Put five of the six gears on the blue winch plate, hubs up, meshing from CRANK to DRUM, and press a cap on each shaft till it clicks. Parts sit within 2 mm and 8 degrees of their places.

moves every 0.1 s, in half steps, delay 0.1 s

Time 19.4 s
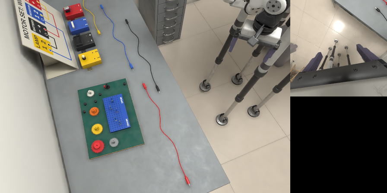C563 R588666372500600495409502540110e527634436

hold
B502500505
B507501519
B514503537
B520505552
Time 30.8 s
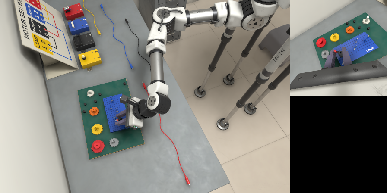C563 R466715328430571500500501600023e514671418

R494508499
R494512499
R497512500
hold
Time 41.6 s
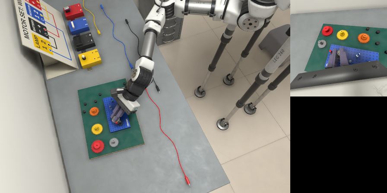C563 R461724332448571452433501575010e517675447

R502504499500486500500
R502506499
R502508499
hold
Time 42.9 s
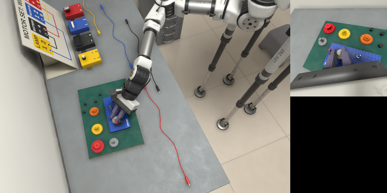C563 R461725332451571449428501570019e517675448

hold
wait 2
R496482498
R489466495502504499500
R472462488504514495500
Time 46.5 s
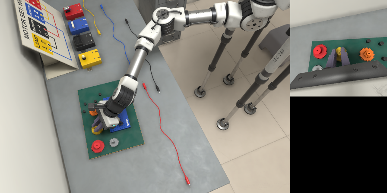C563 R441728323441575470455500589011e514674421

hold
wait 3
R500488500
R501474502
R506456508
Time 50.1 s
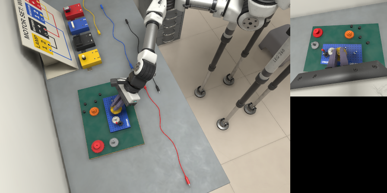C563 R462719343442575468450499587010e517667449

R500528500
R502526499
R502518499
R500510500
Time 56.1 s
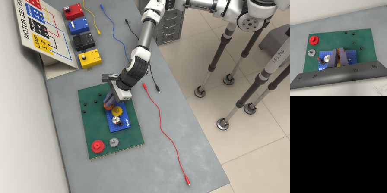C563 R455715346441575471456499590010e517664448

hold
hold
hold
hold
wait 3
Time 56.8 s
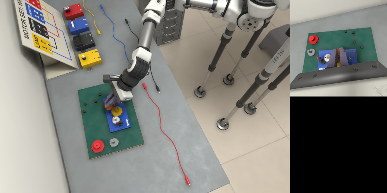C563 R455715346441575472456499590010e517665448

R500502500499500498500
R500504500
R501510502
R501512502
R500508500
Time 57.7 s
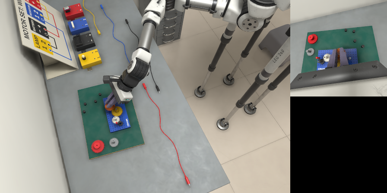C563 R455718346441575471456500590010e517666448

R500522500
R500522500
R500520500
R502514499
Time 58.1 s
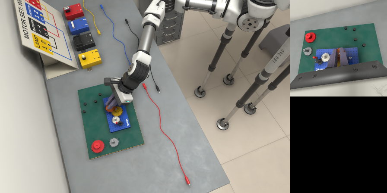C563 R455722346441576471456500590010e517669448

R502510499
R502506499
hold
hold
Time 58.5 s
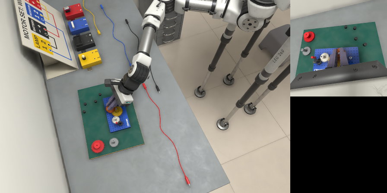C563 R455723346441575471456500590010e517669448

R500502500500500500510
R500502500500500500509
hold
hold
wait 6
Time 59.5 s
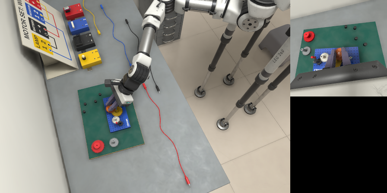C563 R455724346441575471456500590019e517669448

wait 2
R497484492500498500500
R495470479
R491470453498496501500
R486478429498496504500
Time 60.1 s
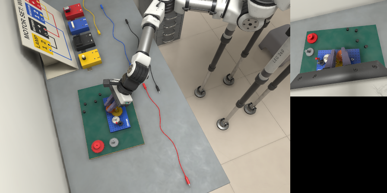C563 R454719341441575470455500589019e516668444

R481488408496494505500
R479494397497492507500
R479504395497492507500
R480510396497492507500e498508404
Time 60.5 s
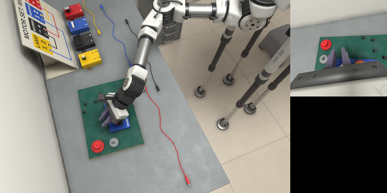C563 R449717320440572466450500587019e513669426

R484520416498494504500
R489524439498496504500
R494526467
R497522485500498503521
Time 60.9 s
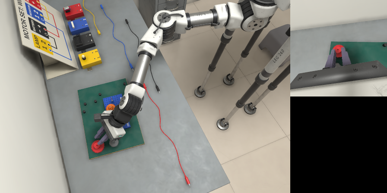C563 R447722306439570463448500585019e514672412

R499514496
R500508500
hold
hold
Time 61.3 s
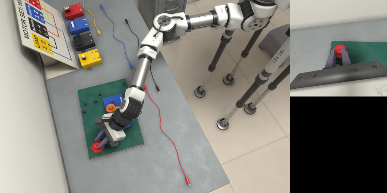C563 R447724306439570462447500585019e514673412

hold
hold
hold
hold
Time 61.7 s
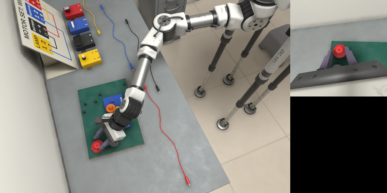C563 R447724306439570462447500585040e514673412

hold
R488508494
R476514487
R482522488
R492522496499500498461
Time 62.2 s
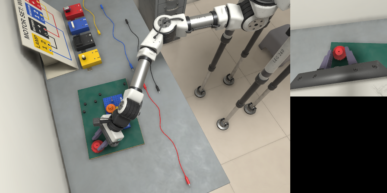C563 R444726304439570462447500585040e515675409

R499516498
R499506498
hold
hold
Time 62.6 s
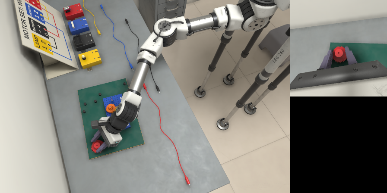C563 R443728304439570462447500585027e515676408

hold
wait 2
R501488502
R501472504
R502454513
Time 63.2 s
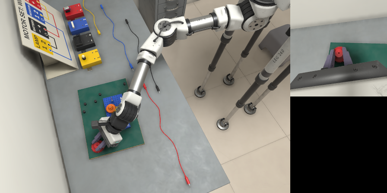C563 R443727304439570462447500585024e515675409

R504444527
R511444551
R518450573
R522464590
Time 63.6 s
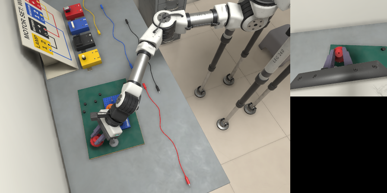C563 R445716312439570462447500585024e513669421

R522478597
R522492597500498500500e510488601
R523498599
R524500600
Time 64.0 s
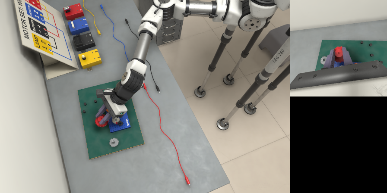C563 R450712332439570462447500585024e515666442

R524504596500500497500
R519504579
R514504561
R509506540e515496536
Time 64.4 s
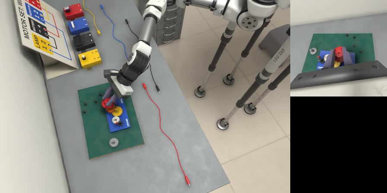C563 R455712350440570462447500585024e521666459

R506508525e509496520
R504506512e505496511
R501504504
hold
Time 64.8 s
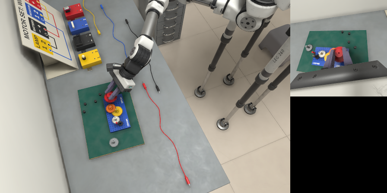C563 R456713355440571462447500585024e522665462

hold
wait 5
R502502499500498500500
R502506499
R501510502
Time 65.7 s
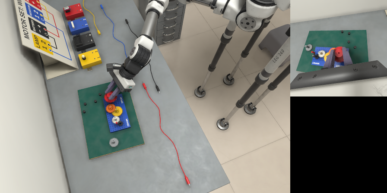C563 R456714355440571462446500584024e522665462

R500512500
R500508500
hold
hold
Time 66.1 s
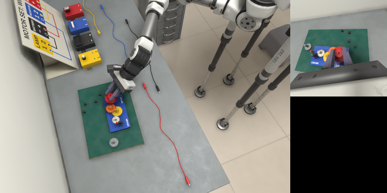C563 R456716355440571461446500584024e522666462

R500508500
R500518500
R500522500
R500522500
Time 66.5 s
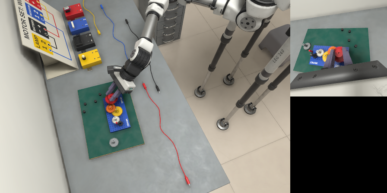C563 R456719355441571461446500584024e522668462

R500518500
R500516500
R500510500
R500506500
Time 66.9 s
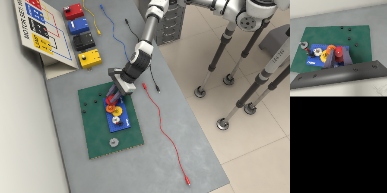C563 R456722355440571461446500584024e522671462

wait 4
R502502499
hold
hold
R502502499500500500510
hold
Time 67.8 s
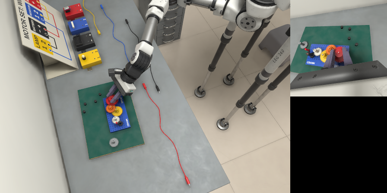C563 R456722355440570462446500584024e522671462

hold
hold
hold
R498500501
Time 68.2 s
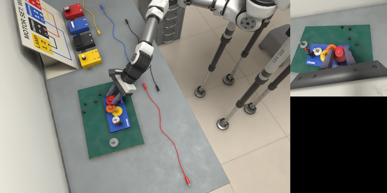C563 R456723355440570462446500584034e522671462

hold
hold
hold
R500482500
R495466503
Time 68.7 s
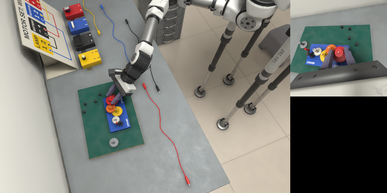C563 R456722355440570462446500584034e522670462

R478464521500506500500
R456474538502514499500
R441500552500520497500
R439524553500520500500e500504503
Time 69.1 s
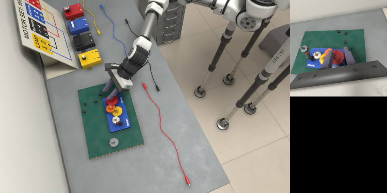C563 R450716360438571466451500587034e522668463

R459544539500512500500e501516502
R483548517500504500500e500526497
R497540502
R500528500500502500491
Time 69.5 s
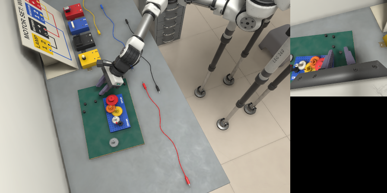C563 R442724367436571470458500591034e523672463

R502516499
R500506500
hold
R500500500
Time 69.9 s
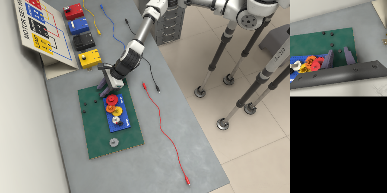C563 R442727367436571471459500591027e522673462

hold
hold
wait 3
R490508497
R482516496
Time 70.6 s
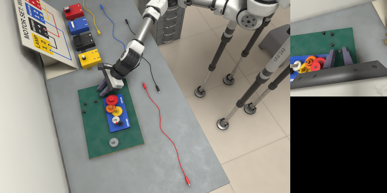C563 R442728367436571471459500591025e522673462

R485522496
R493520497501498502475
R499512498
R500506500500500500500
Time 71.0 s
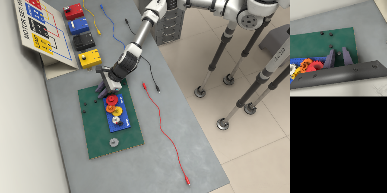C563 R440732366436571471458500591025e522676460

hold
hold
hold
hold
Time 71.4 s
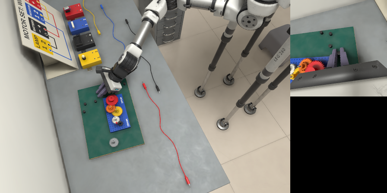C563 R440732366436571471458500591011e522676460

hold
R500486500
R502470499
R505448497
R513434491
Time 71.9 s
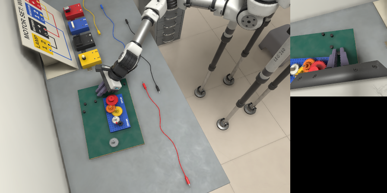C563 R440726366436571471458500591011e522673461

R536432475
R558446461e495464493
R562470459
R552492466
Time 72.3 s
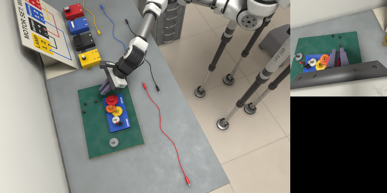C563 R450715359436571471458500591011e521666460

R537504476
R523508484
R510508493
R505506497
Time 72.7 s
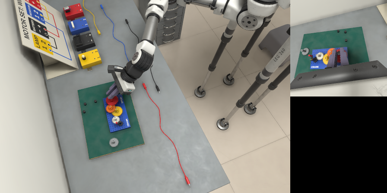C563 R456716355436571471458500591011e520667458

hold
hold
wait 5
R498504501
R498506501498498501500
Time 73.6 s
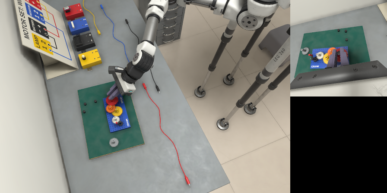C563 R456717355436571471458500591011e520667458

R498510501
R500510500500500500500
R500508500
hold
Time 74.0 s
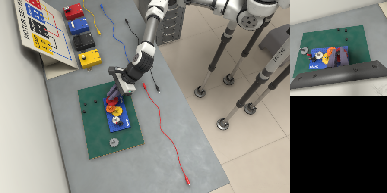C563 R456718355436571470458500591011e520669459

hold
hold
R500504500
R500510500
R500512500
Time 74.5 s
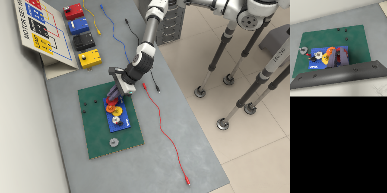C563 R456719355436571470458500591011e520669459

R500512500
R500514500
hold
R500508500
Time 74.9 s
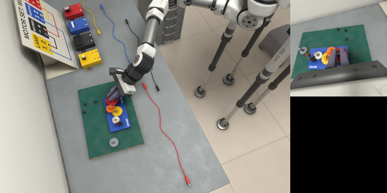C563 R456720355435570470458500591011e521670459

R500502500
R500498500
R500496500
hold
R500494500
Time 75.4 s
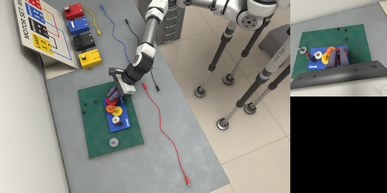C563 R456720355436571470458500591011e520669459

hold
hold
R500500500500500500500
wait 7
R500500500500500500510
R500500500500500500508
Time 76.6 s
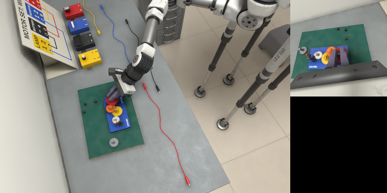C563 R456720355436571470458500591011e520669458

hold
hold
hold
hold
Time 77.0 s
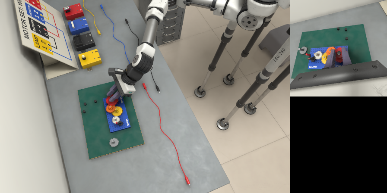C563 R456720355436571470458500591019e520669458

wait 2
R503484505
R508470514
R521474537500502500500
R533490557
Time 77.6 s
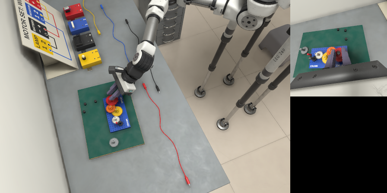C563 R457716357436571471458500591019e522667462

R542498573499502498500
R546502583500504497500
R545514581e546494573
R541528572502502499500
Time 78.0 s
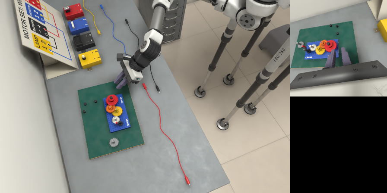C563 R466716373436572472460501592019e531667478

R525544546502502499500
R511550519
R502542503
R500526500500500500506
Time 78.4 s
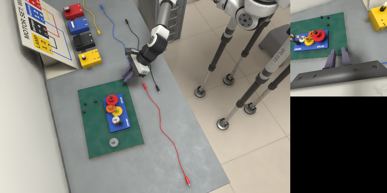C563 R471726381437573473461500592019e535672482

R500514500
hold
hold
hold
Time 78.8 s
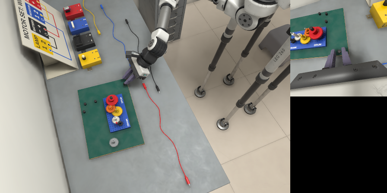C563 R471727382436572473461500592025e535673482

hold
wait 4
R492510496
R484518494
R488522496
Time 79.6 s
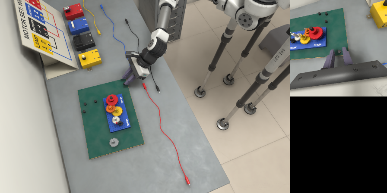C563 R470729381437572473461500592025e535674481

R493520500502500499475
R497512500
R499506498
hold
